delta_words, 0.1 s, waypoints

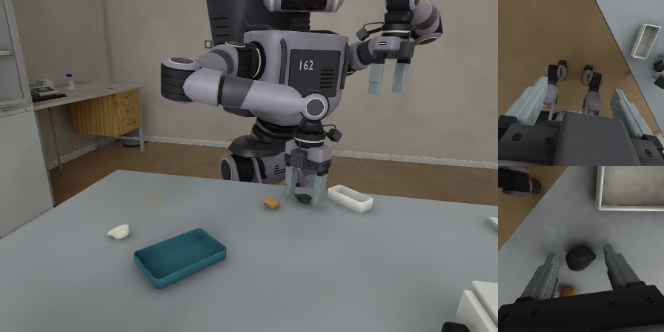R 138 311 676, 0 100 0, 74 1 -68, 64. L 359 81 839, 0 100 0, -82 0 -57, 94. Camera 332, 1 34 94, 100 -3 0

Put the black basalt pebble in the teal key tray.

R down 6 tipaway 1 tipright 1
